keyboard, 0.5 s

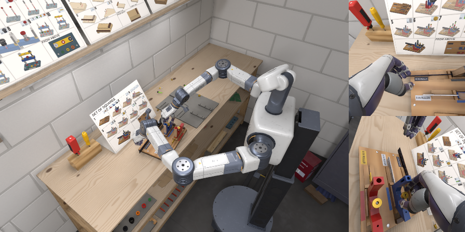R -48 1161 1117, 0 100 0, -92 0 -40, 14, tips 15 26 124, 15 67 125, 6 44 74, -10 41 66, -21 39 60. L -185 1105 949, 27 91 32, 96 -24 -11, 18, tips 15 -31 124, 21 -64 125, 4 -63 125, -12 -64 122, -27 -66 110. Base. Camera 1253, 0 70 72, 100 1 0

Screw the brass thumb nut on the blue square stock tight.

R> a3 f1 w2 e21 x14 thumb 1 8 -1 index 1 -11 -2 middle 0 0 -3 ring 0 0 -2 little 0 0 -2
